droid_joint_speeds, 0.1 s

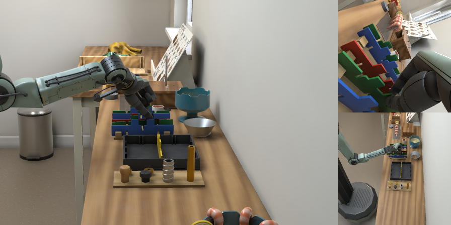R joints -21 6 98 36 -61 -83, 573 310 71, 52 15 -84, -1 99 17, 0, tips 19 45 148, 22 63 150, 8 52 86, -14 48 76. Torso joints 774. Camera 660 -1510 591, -1 96 -27, 100 2 2

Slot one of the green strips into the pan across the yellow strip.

[0.00, 0.04, 0.25, -0.09, -0.24, 0.19, 1.00, 0.000, 0.000, 0.000, 0.000, 0.000, 0.000, 0.000, 0.000, -0.011, 0.000, 0.000, -0.016, 0.000]
